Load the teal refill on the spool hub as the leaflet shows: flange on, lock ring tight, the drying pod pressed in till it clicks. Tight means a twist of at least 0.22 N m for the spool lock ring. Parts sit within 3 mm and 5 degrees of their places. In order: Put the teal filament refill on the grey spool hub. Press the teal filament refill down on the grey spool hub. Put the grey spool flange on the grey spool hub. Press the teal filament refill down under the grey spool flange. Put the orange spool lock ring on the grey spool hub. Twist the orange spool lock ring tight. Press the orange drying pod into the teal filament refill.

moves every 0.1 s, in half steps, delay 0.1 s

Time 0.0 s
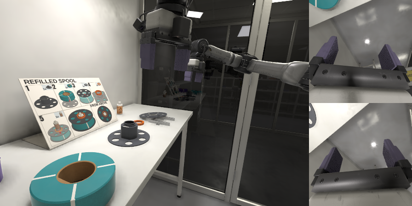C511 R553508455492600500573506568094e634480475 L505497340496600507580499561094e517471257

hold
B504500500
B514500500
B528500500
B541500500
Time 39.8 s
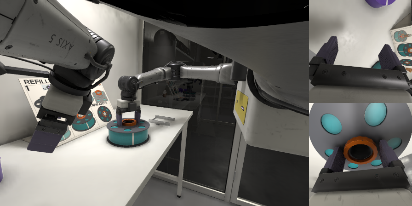C511 R471558414500600500575500566079e529494469 L445531321447584511463466586094e484488236

R500500500500378500500
R500500500500378500500
R501500498500378500500e500498500
R501500498498378499500
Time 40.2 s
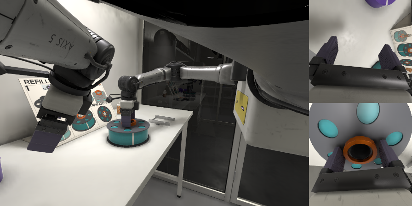C511 R471558414500600500495500600079e529495469 L445531321447584511463466586094e484488236

R501500498498378499500
R500502500500378500500
R501500498500378500500
R501500498500378500500e500496500 Le501500498
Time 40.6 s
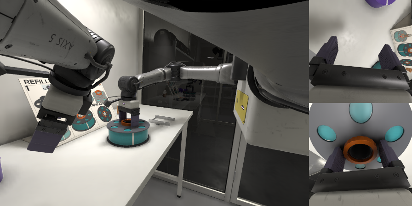C511 R471558414500600500419500559079e529496469 L445531321447584511463466586094e484488236

R502500501500378500500
R502498501500378500500
R502500501498378499500
R500500500498378499500
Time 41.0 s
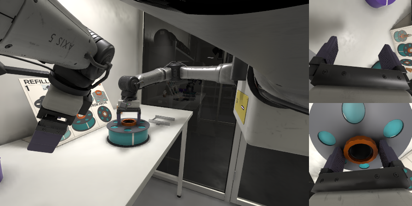C511 R471558414500600500403500475079e529496469 L445531321447584511463466586094e484488236

R500500500500378500500e500498500
R502500501500378500500
R501500503500378500500
R501500503500378500500
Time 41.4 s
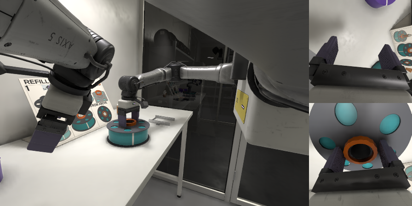C511 R472558414500600500459500409079e529496469 L445531321447584511463466586094e484487236

R499500502500382500500
R500500500500398500500
R500500500500420500460e501494498
R500500500500454500460
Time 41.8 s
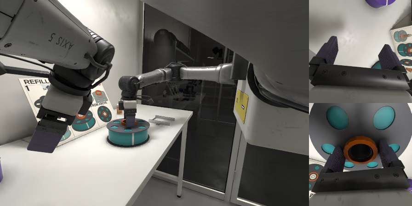C511 R472558414500600500536500407079e529497470 L445531321447584511463466586094e484488236

R499500502500484500460
hold
R500500500500500500460
R500500500500500500490
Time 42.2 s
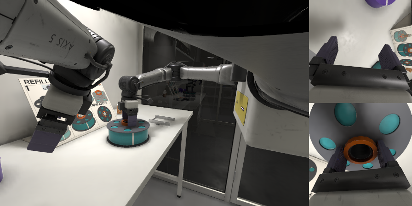C511 R472558414500600500548500412069e529496470 L445531321447584511463466586094e484488236

R500500500500506500490
R500500500500534500490
R500500500500564500500
R500500500500594500500
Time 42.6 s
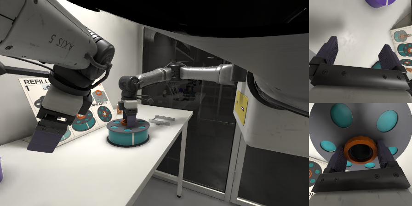C511 R472558414500600500533500406069e529496470 L445531321447584511463466586094e484488236

R498500499500612500500
R498500499500620500500
R498500499500622500500e497492497
R498500499500622500500
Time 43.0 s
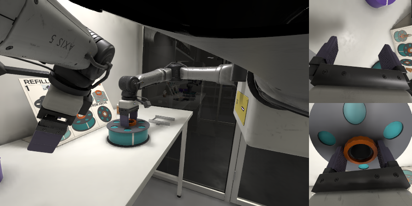C511 R472558414500600500455499411069e529496470 L445531321447584511463466586094e484488236

R498500499500622500500
R498500499501622498500
R497500501501622498500
R497500501501622498500
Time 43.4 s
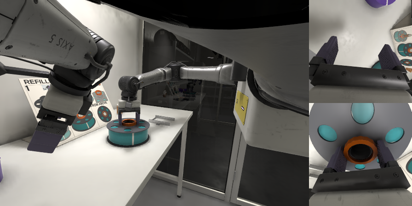C511 R471558414499600500402499479069e529496469 L445531321447584511463466586094e484488236

R499500502501622498500
R499500502501622498500
R499500502501622498500e497494497
R499502502501622498500
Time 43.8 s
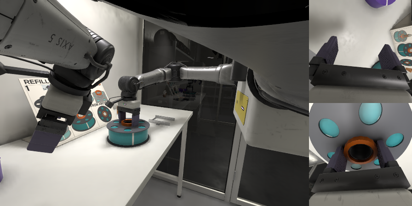C511 R471558414499600500422500562069e529496469 L445531321447584511463466586094e484488236

R499502502501622498500
R501504503500622500500
R501506503500622500500
R501508503500622500500e500500500
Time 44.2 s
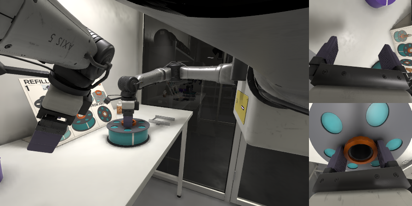C511 R471558414500600500499500600069e529496469 L445531321447584511463466586094e484488236

R501510503500622500500e500500500
R502512501500622500500e500504500
R502514501500622500500e500506500
R502514501500622500500e500504500
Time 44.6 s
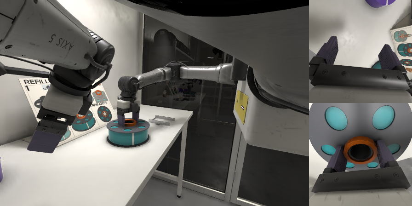C511 R471559414500600500577500564069e529495469 L445531321447584511463466586094e484488236

R502514501500618500500
R502514501500602500500
R503514499500582500500
R503512499500548500500
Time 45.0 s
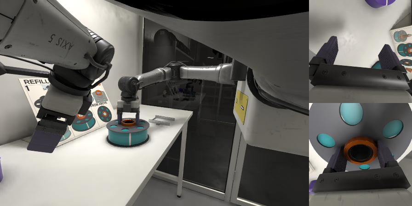C511 R471559414500600500600500491069e529495469 L445531321447584511463466586094e484488236

R504512500500518500500
hold
hold
R503506499501502498510
R504500500501500498509
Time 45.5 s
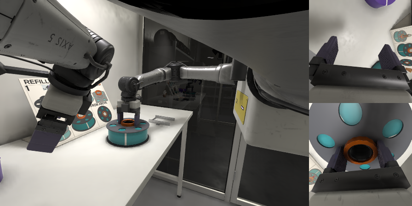C511 R471559414499600500598500478069e529495469 L445531321447584511463466586094e484488236

R504498500
hold
hold
R498500499
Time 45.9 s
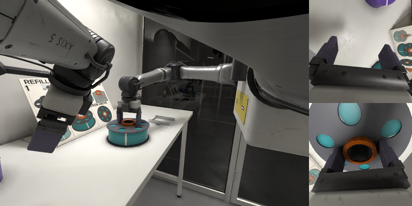C511 R471559414500600500598500478079e529495469 L445531321447584511463466586094e484488236

hold
hold
hold
hold
R499484502499498502500
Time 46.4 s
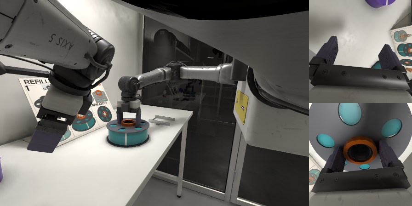C511 R471559414500600500598500478078e529495469 L445531321447584511463466586094e484488236

R496468509501496507500
R485458537507488525500
R473462567513478542462
R465468591519468549500
